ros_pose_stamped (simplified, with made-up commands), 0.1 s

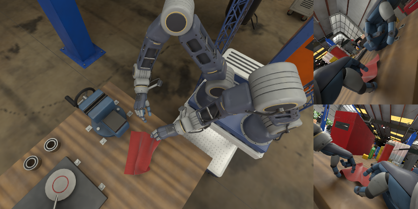R 504 -310 944, 22 60 -77, 89 19 40, 22, tips 13 15 104, 13 64 105, 5 36 63, -9 34 56. L 535 -226 908, 30 -28 -91, -78 48 -41, 23, tips 12 -15 104, 13 -64 105, 5 -36 62, -9 -34 56. Camera 723 -105 1664, -37 -26 -89, -62 78 3
right_pose: {position: {x: 0.5041, y: -0.3104, z: 0.9443}, orientation: {x: -0.545, y: -0.766, z: -0.329, w: 0.092}}
right_gripper: {position: 0.0221}
right_thumb: {thumb_x: 0.0129, thumb_y: 0.0153, thumb_z: 0.1042}
right_index: {index_x: 0.0130, index_y: 0.0637, index_z: 0.1051}
right_middle: {middle_x: 0.0053, middle_y: 0.0365, middle_z: 0.0625}
right_ring: {ring_x: -0.0085, ring_y: 0.0337, ring_z: 0.0558}
left_pose: {position: {x: 0.5350, y: -0.2259, z: 0.9084}, orientation: {x: -0.468, y: 0.858, z: -0.200, w: 0.067}}
left_gripper: {position: 0.0227}
left_thumb: {thumb_x: 0.0124, thumb_y: -0.0148, thumb_z: 0.1042}
left_index: {index_x: 0.0130, index_y: -0.0636, index_z: 0.1051}
left_middle: {middle_x: 0.0051, middle_y: -0.0365, middle_z: 0.0624}
left_ring: {ring_x: -0.0086, ring_y: -0.0335, ring_z: 0.0558}

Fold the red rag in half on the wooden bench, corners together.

right_gripper: {position: 0.0222}
right_thumb: {thumb_x: 0.0130, thumb_y: 0.0151, thumb_z: 0.1042}
right_index: {index_x: 0.0130, index_y: 0.0639, index_z: 0.1051}
right_middle: {middle_x: 0.0047, middle_y: 0.0365, middle_z: 0.0622}
right_ring: {ring_x: -0.0085, ring_y: 0.0331, ring_z: 0.0554}
left_pose: {position: {x: 0.5442, y: -0.2232, z: 0.9075}, orientation: {x: -0.467, y: 0.859, z: -0.200, w: 0.066}}
left_gripper: {position: 0.0167}
left_thumb: {thumb_x: 0.0124, thumb_y: -0.0198, thumb_z: 0.1042}
left_index: {index_x: 0.0131, index_y: -0.0596, index_z: 0.1051}
left_middle: {middle_x: 0.0051, middle_y: -0.0365, middle_z: 0.0614}
left_ring: {ring_x: -0.0086, ring_y: -0.0335, ring_z: 0.0548}
